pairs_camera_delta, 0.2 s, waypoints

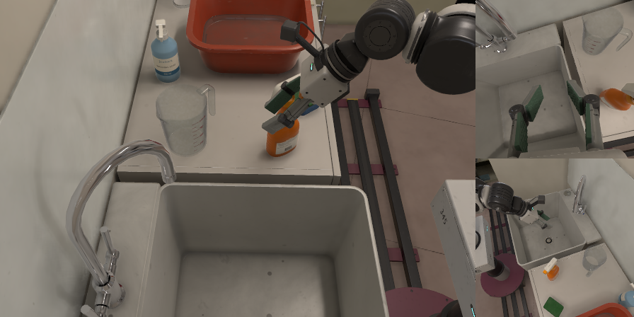R 61 -76 804, -60 45 66, 13 -76 63, 40. Camera 1734, 0 -62 -79

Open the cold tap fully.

position x=-46 y=+48 z=-20 rotation rx=+0.0 ry=-8.1 rz=+8.3
